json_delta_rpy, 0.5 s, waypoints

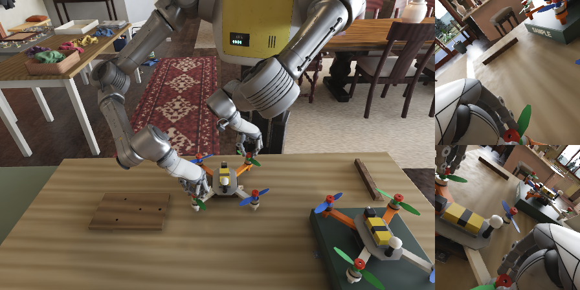R 458 -86 904, 0 1 -100, -17 99 1, 13, tips 16 36 133, 26 66 135, 6 65 135, -11 47 60. L 203 20 905, 0 0 -100, 34 -94 0, 13, tips 16 -36 134, 26 -65 135, 6 -64 135, -11 -46 60. Base. Camera 976 221 1532, -74 -31 -59, -37 93 -3

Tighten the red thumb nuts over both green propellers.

{"right": {"position": {"x": -0.4, "y": 0.2, "z": -1.0}, "rotation": {"roll": 0.0, "pitch": -0.1, "yaw": -25.2}, "grip": 0.00, "thumb": {"thumb_x": -3.0, "thumb_y": 17.0, "thumb_z": -6.0}, "index": {"index_x": -1.2, "index_y": -7.8, "index_z": -2.9}, "middle": {"middle_x": 0.3, "middle_y": -7.5, "middle_z": -3.3}, "ring": {"ring_x": 0.0, "ring_y": -0.6, "ring_z": 0.1}}, "left": {"position": {"x": 0.1, "y": -0.1, "z": -0.5}, "grip": 0.00, "thumb": {"thumb_x": -2.0, "thumb_y": -9.2, "thumb_z": -2.9}, "index": {"index_x": -1.2, "index_y": 5.5, "index_z": -1.9}, "middle": {"middle_x": 0.0, "middle_y": 5.5, "middle_z": -2.0}, "ring": {"ring_x": 0.0, "ring_y": 0.2, "ring_z": 0.1}}}
